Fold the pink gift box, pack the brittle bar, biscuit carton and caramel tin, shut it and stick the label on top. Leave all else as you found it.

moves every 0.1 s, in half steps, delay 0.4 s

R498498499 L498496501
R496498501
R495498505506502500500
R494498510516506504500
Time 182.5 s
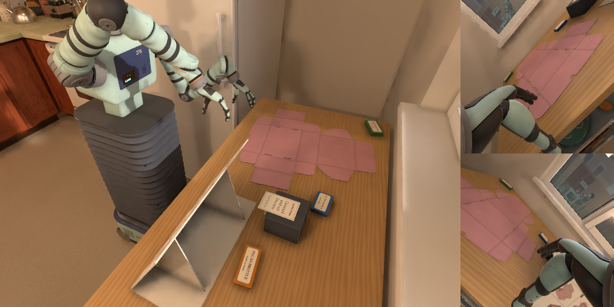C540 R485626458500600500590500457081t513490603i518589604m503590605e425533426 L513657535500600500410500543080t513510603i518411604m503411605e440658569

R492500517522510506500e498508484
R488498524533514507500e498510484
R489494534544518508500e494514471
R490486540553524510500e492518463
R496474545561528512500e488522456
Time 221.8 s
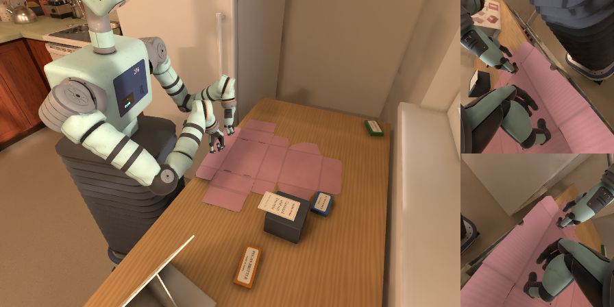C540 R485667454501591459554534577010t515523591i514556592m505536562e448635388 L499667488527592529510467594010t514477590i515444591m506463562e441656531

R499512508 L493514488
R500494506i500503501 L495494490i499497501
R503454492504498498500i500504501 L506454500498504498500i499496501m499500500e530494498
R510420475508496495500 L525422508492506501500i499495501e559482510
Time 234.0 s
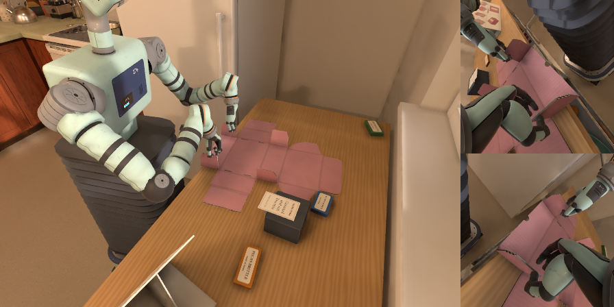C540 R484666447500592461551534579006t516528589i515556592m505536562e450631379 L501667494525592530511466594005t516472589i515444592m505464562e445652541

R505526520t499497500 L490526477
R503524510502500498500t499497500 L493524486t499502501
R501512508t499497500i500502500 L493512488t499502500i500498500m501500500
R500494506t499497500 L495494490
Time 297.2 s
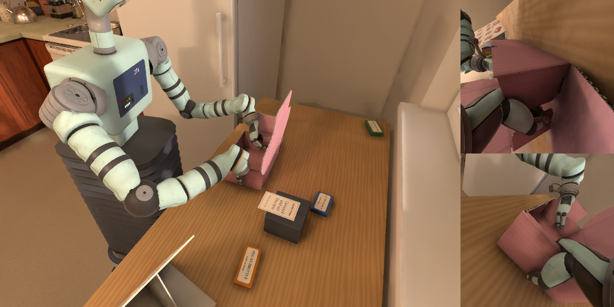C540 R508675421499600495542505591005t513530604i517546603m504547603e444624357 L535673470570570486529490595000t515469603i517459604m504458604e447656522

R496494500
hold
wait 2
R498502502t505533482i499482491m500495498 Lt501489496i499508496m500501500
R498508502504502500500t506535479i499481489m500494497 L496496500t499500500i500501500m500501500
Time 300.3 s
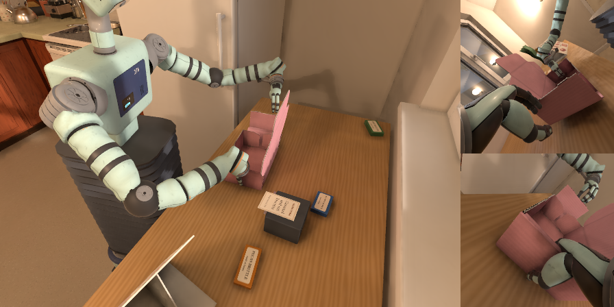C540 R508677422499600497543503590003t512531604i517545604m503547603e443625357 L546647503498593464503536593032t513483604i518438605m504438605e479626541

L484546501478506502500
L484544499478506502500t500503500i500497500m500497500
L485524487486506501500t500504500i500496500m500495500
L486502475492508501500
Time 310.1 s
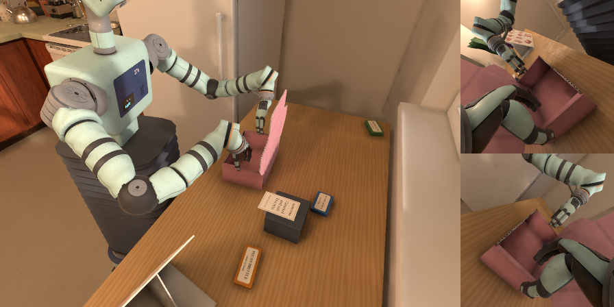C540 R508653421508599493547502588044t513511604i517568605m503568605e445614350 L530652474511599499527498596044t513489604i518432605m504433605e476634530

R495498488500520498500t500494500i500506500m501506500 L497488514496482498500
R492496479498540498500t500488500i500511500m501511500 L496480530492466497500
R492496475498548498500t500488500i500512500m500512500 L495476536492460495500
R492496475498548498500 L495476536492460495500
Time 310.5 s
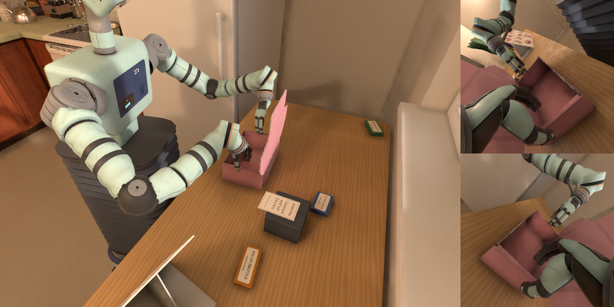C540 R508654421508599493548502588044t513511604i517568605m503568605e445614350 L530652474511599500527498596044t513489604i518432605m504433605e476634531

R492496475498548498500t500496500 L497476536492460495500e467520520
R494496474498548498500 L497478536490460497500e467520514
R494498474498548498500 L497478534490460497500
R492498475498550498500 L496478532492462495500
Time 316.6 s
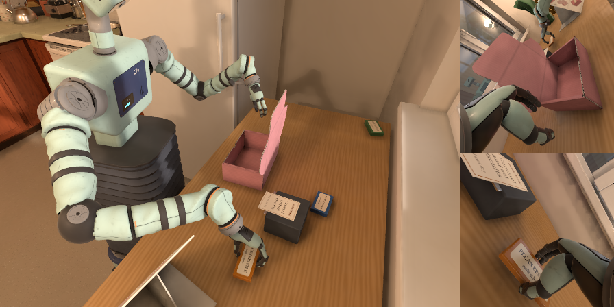C540 R510667346495598483595500469045t513509604i518566605m503567605e421613333 L529643490520598495465512593044t513489604i518432605m504433605e461642543

R486462609500486502500
R488462609502486500500
R488460607502484500500t500518498m501494499
R486460607500484502500e555498540
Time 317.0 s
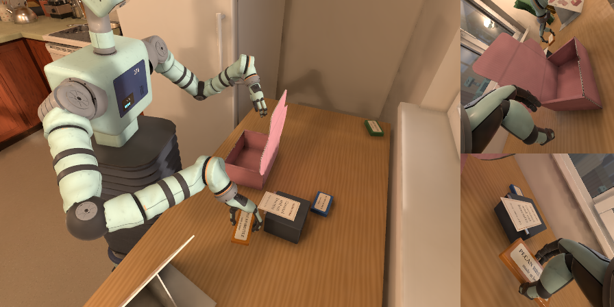C540 R507659369497598482598500479045t513509604i518566605m503567605e426614336 L529643490520598495465512593044t513489604i518432605m504433605e461642543

R488462605500484502500
R493470593500478500500
R500480576500470500500
R506490560502462500500
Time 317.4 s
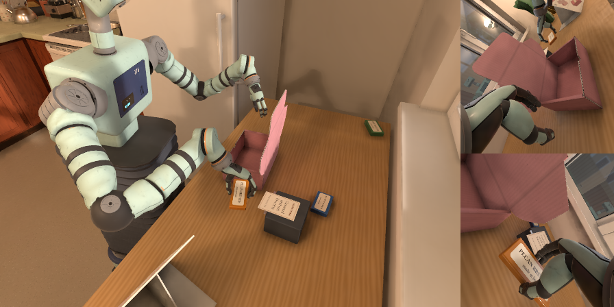C540 R504651393498598482600500490045t513509604i518566605m504567605e436615343 L529643490520598495465512593044t513489604i518432605m504433605e461642543

R514498547502456500500
R515504543502452500500
R517504541500452500500
R517502541500452500500
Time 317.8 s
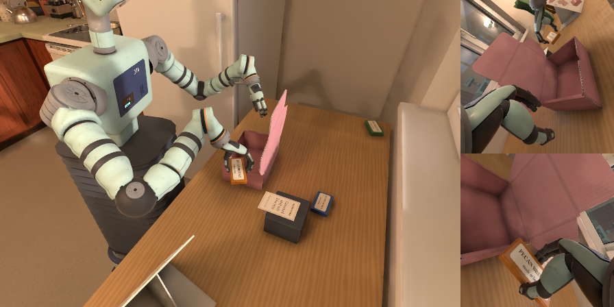C540 R505647411502598482599500513045t513509604i518566605m504567605e444615351 L529643490520598495465512593044t513489604i518432605m504433605e461642543

R517502541502450500500
R517504541502450498500
R515504541502452498500
R515502539502452500500
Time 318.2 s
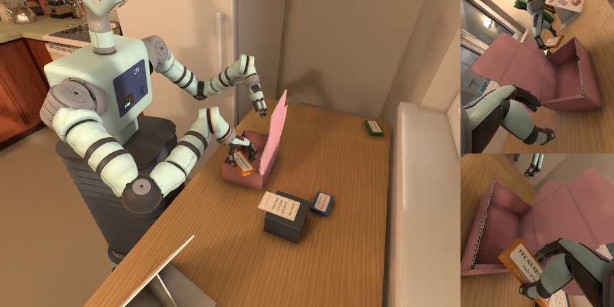C540 R509649420508598484588501548045t512509604i518566605m504567605e447615354 L529643490520598495465512593044t513489604i518432605m504433605e461642543

R517502541502452500500
R517504541502452500500t502518497
R515502539502454500500
R510500523502472498500
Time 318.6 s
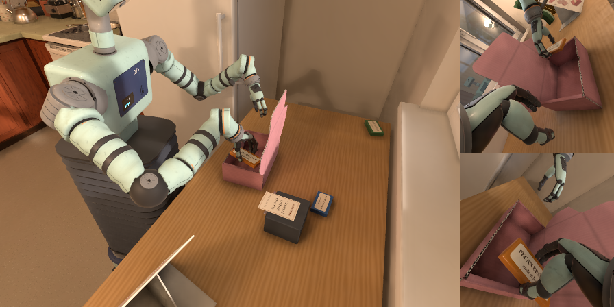C540 R513650430513598488564501577045t512509604i518566605m504567605e451614358 L529643490520598495465512593044t513489604i518432605m504433605e461642543

hold
hold
hold
hold
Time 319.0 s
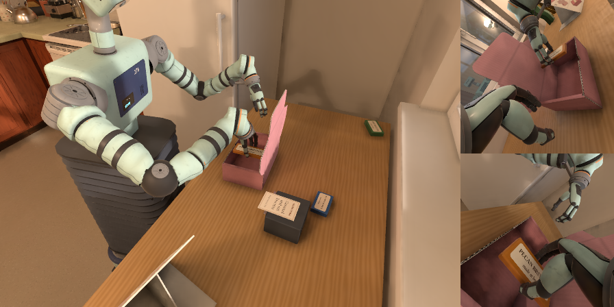C540 R517651438516598494538500593045t513509604i518566605m504567605e455613364 L529643490520598495465512593044t513489604i518432605m504433605e461642543

R498496498
R498496496
hold
R496496496
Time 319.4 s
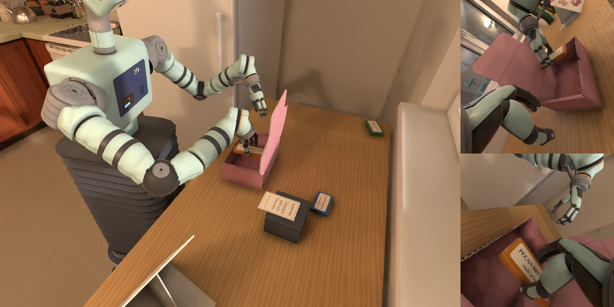C540 R517651438516598494538500593045t513509604i518566605m504567605e455613364 L529643490520598495465512593044t513489604i518432605m504433605e461642543

hold
hold
R498540500
R498582500
R498596498
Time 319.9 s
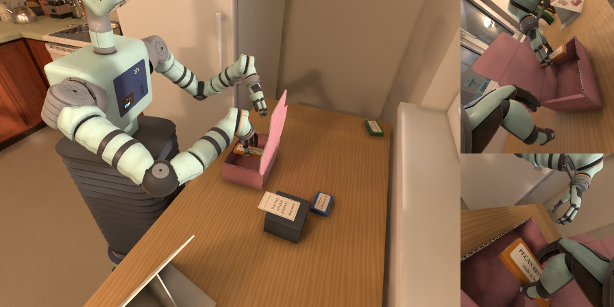C540 R517651437516598494538500593045t513509604i518566605m504567605e454613363 L529643490520598495465512593044t513489604i518432605m504433605e461642543

R496592498
R496566498
R498538498t501513499i499491499m500495500
R498516500t500505500i500497500m500498500
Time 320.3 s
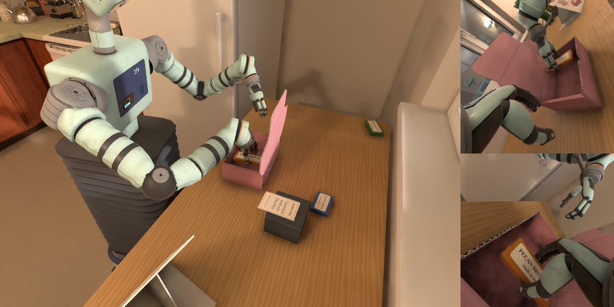C540 R517666438516599494538500593045t513509604i518566605m504567605e452621366 L529643490520598495465512593044t513489604i518432605m504433605e461642543

R496504500t500499500i500501500m500501500
Rt500499500i500501500
Rt500499500i500502500m500502500
Rt500498500i500503500m500503500
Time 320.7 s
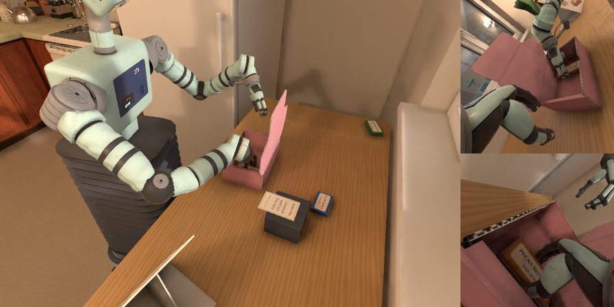C540 R517677437516598494538500593046t513509604i518567605m504567606e450626369 L529643490520598495465512593044t513489604i518432605m504433605e461642543

Rt500495500i500507500m500506500
Rt500492500i500512500m500509500
Rt500494500i500512499
Ri500507500
Ri500501500
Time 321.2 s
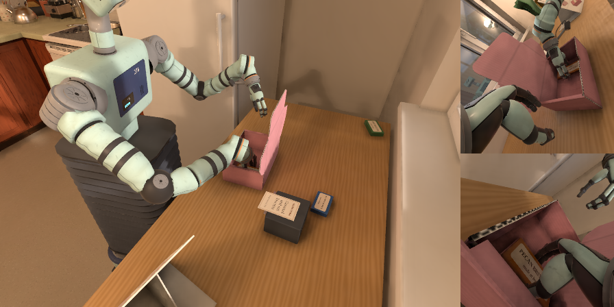C540 R517677437516598494538499593053t513505604i518571605m504571605e449626369 L529643490520598495465512593044t513489604i518432605m504433605e461642543

Ri500498500
Ri500497500
hold
Rt500501500
R498490498 L492500501
R498452498 L457520517500498504500
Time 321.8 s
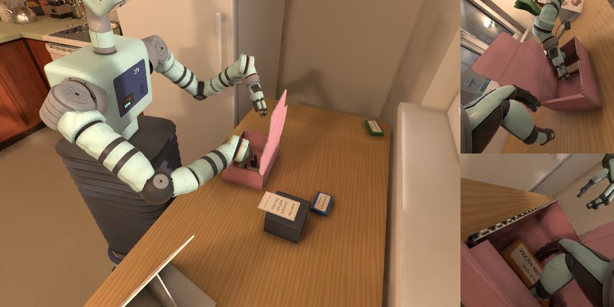C540 R517677437516598494538500593067t513499604i518579605m504578605e449626369 L529643490520598495465512593044t513489604i518432605m504433605e461642543

R498414500 L420538534502498506500e426530530
R496398500 L405546543503498508500e406532531
R493400492500502500500t500498500i500502500m500503500 L403548543501496508500e398526530
R479428457502518502500t500495500i500505500m500505500 L403548541501496508500e394520526
R462458419506538502500 L403550541503498510500e391514520
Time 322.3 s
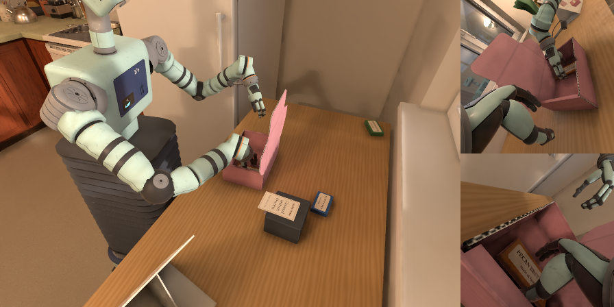C540 R517670437517598494538499593066t513500604i518579605m504578605e451622366 L523646493518598496464511593044t513489604i518432605m504433605e452646547

R455470401508544499500 L403550539503498510500e387508512
R450472397508546499500 L403548541503498510500e382500505
R450472399508546499500 L403548543503498510500e381494497
R453472401508546499500 L403550543503498510500e381488489
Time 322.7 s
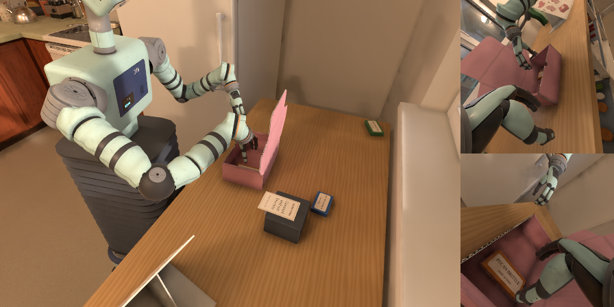C540 R514652431516599493547499588072t513497604i518582605m504582605e448615355 L502658503514599497461509592044t513489604i518432605m504433605e427651552

R453472403506546502500 L403550543503496510500e382480481
R453472401506546502500 L405550543503496508500e388472472
R452474399506546500500 L405550543503498508500e395468468
R453474401506546500500 L411546541503498508500e411468466
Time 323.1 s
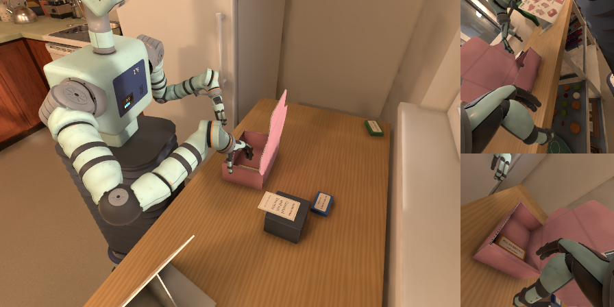C540 R503646409515599494574492567076t513495604i518584605m504583605e431612338 L480669512507600498459505591044t513489604i518432605m504433605e400650551

R453472401506546500500 L444526526500498506500e450478480
R453472401506546500500
R453472401508546499500 L498500502
R452472399508546499500
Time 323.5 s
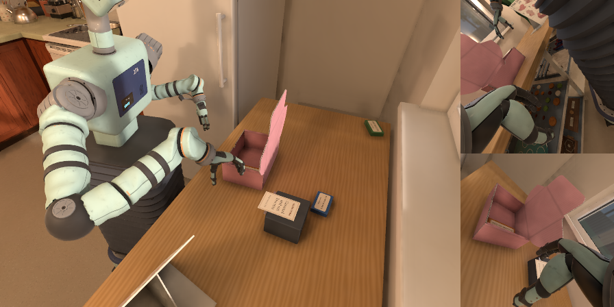C540 R493640387514599495592489537076t513495604i518584605m504583605e412603327 L459680522502600500457501590044t513489604i518432605m504433605e377643543

R453470401506546502500
R455472409506544502500
R472482446502528500500
R491492483
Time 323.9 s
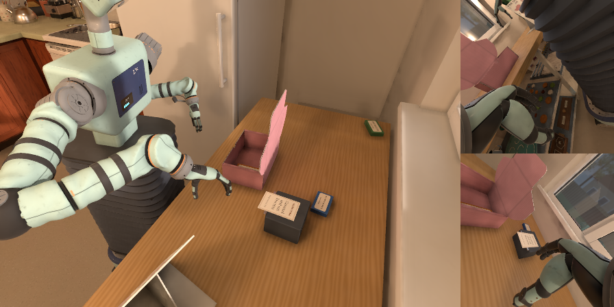C540 R483635365513599497599487502076t513495604i518584605m504583605e392586322 L455683524500600500456500590044t513489604i518432605m504433605e375642542

hold
hold
hold
hold
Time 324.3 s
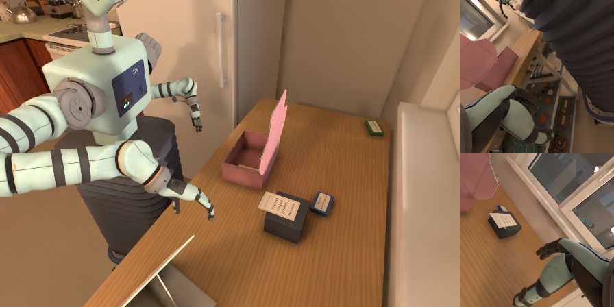C540 R475630350512599497596487477076t513495604i518584605m504583605e384569324 L454683524500600500456500590044t513489604i518432605m504433605e375642543

R498496504 L500498502
hold
R500496504
hold
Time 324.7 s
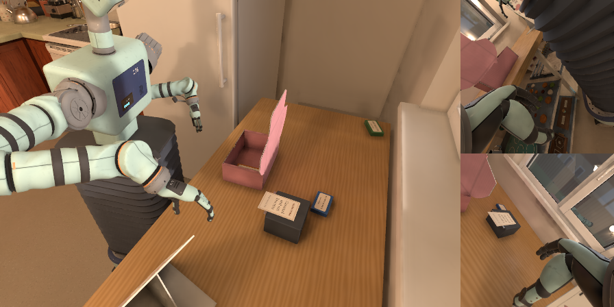C540 R475630350512599497596488477076t513495604i518584605m504583605e384569324 L455683524500600500456500590044t513489604i518432605m504433605e375642543

hold
hold
B499501503
B497505513
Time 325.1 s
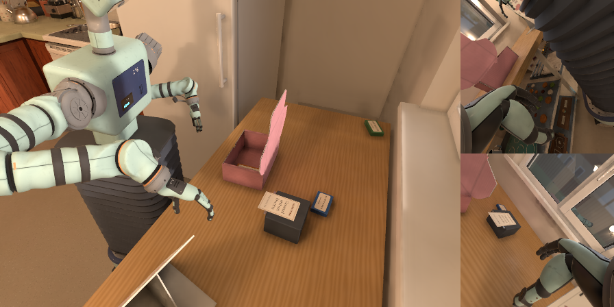C540 R475630350512599497596488477076t513495604i518584605m504583605e384570324 L455683524500600500456500590044t513489604i518432605m504433605e375642543

R498496502 B493512526
R498494506500500500500 L498500506500500500500 B490517540
B487522551
B484526560
B482528567
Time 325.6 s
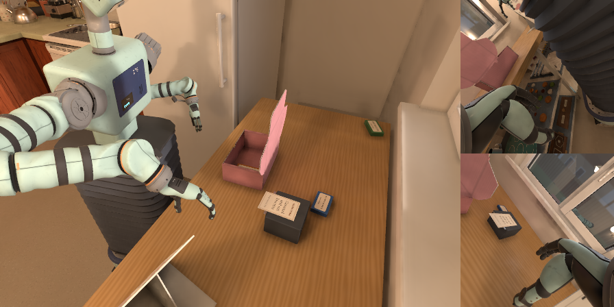C540 R478631354512599497597488479076t513495604i518584605m504583605e389570327 L453682526500600500454500589044t513489604i518432605m504433605e371642545

B481529572
B481530572
B481530570
B482528566
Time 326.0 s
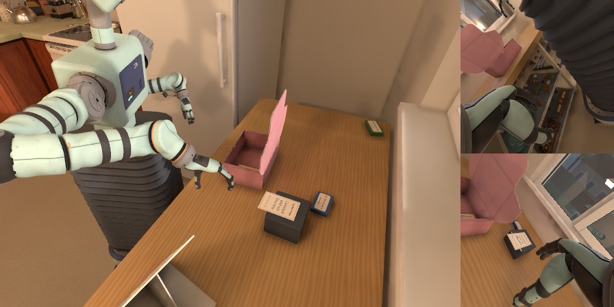C540 R490630382512599499599488496076t513495604i518584605m504583605e408570340 L436683548500600500440500580044t513489604i518432605m504433605e351642552

B485524558
B488520548
B491515536
B494510523
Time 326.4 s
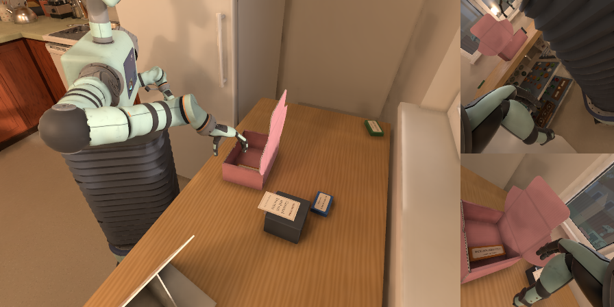C540 R499630419512599502598488517076t513495604i518584605m504583605e428570361 L410683570500600500424500564044t513489604i518432605m504433605e327642555

B498504510
B503500507
R502500496 L504496497 B509498515
B515496526
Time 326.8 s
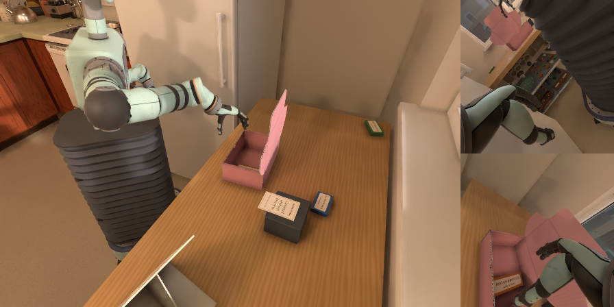C540 R500630443512599503594488530076t513495604i518584605m504583605e437570373 L392683580500600500416500554044t513489604i518432605m504433605e314642554

B521495537
B527495546
B532494555
B536493563
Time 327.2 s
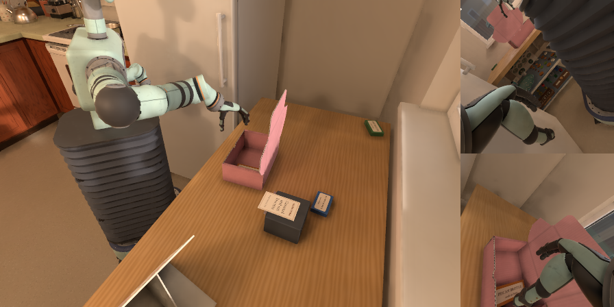C540 R504630449512599504593488534076t513495604i518584605m504583605e446569377 L390683581500600500413500550044t513489604i518432605m504433605e314642552

B540493568
B542493573
B543493576
B544493577
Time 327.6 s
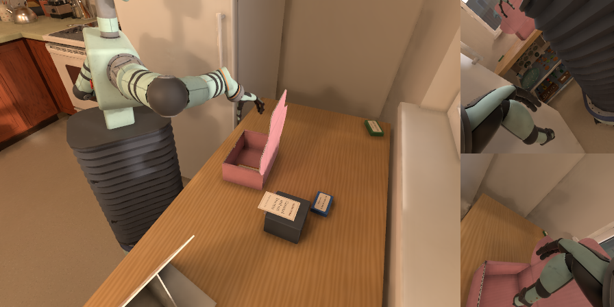C540 R522630472511599506587488548076t513495604i518584605m504583605e478569393 L389683585500600500407500536044t513489604i518432605m504433605e319642544

B544493576
B543493573
B540493569
B536494564
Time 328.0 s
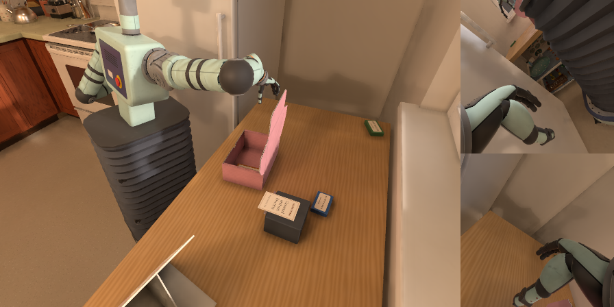C540 R542630510509599508574488567076t513495604i518584605m504583605e517570424 L387683590500600500401500514044t513489604i518432605m504433605e328642534

B533494557
B528495548
B522496539
B516497529
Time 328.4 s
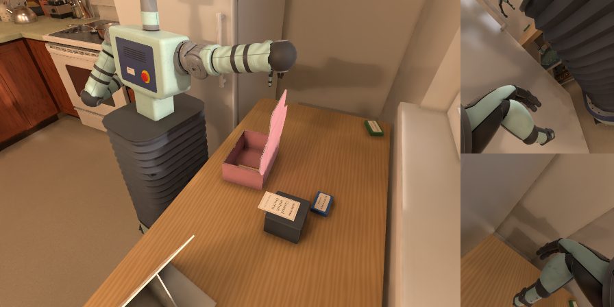C540 R553631551507599510557488581076t513495604i518584605m504583605e546569460 L384683595500600500400500492044t513489604i518432605m504433605e338642527

B510498518
B504499507
hold
hold
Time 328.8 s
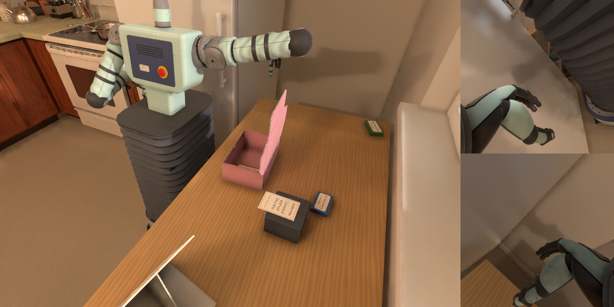C540 R554630577505599510545488588076t513495604i518584605m504583605e559569484 L381683597500600500402500478044t513489604i518432605m504433605e344642524

hold
hold
hold
hold
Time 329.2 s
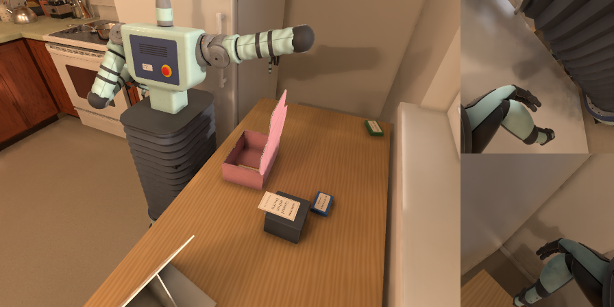C540 R553630581505599511543488589076t513495604i518584605m504583605e560569486 L380683597500600500403500476044t513489604i518432605m504433605e345642524

hold
E498500
E486498
E461495
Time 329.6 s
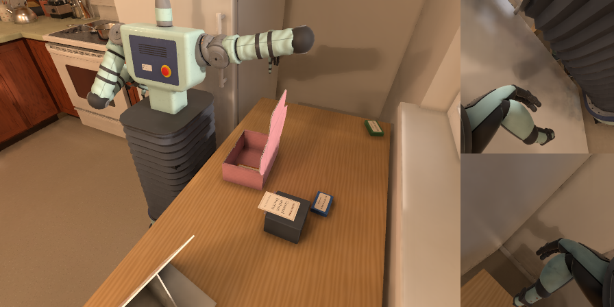C540 R554630581505599511543488589076t513495604i518584605m504583605e560570486 L380683598500600500403500476044t513489604i518432605m504433605e345642524

E430491
E399487
E374483
E356481
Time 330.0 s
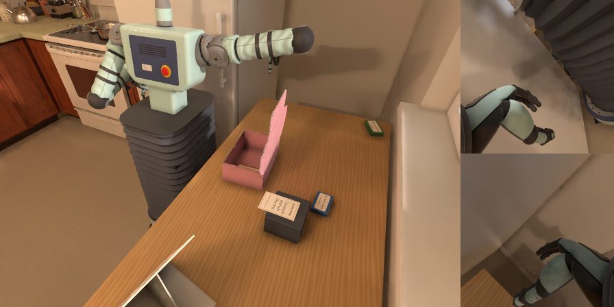C540 R554630581505599511543488589076t513495604i518584605m504583605e560569486 L380683597500600500403500476044t513489604i518432605m504433605e345642524

E346479
E347480
E357481
E376484
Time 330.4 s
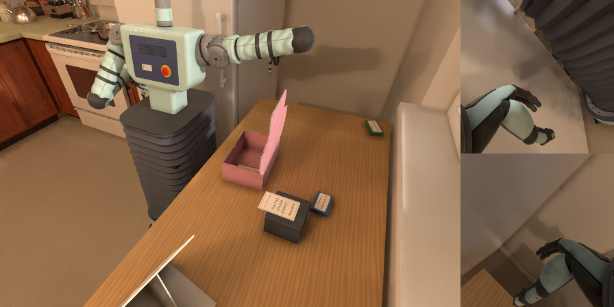C540 R554630581505599511543488589076t513495604i518584605m504583605e560569486 L380683597500600500403500476044t513489604i518432605m504433605e345642524

E403487
E436491
hold
hold
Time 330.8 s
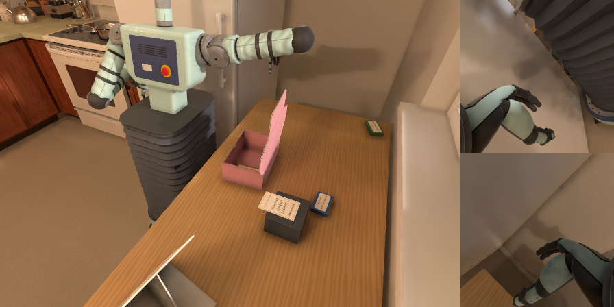C540 R554630581505599511543488589076t513495604i518584605m504583605e560569486 L380683597500600500403500476044t513489604i518432605m504433605e345642524

hold
hold
hold
hold
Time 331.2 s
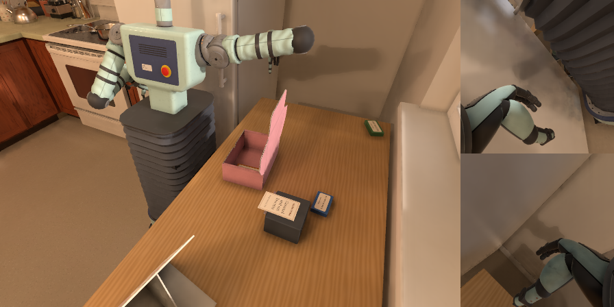C540 R554630581505599511543488589076t513495604i518584605m504583605e560569486 L380683597500600500403500476044t513489604i518432605m504433605e345642524

hold
R540496472500514500500
R585496443500528500500
R595494433500530498500
R595494433500532498500
R597494433500532500500
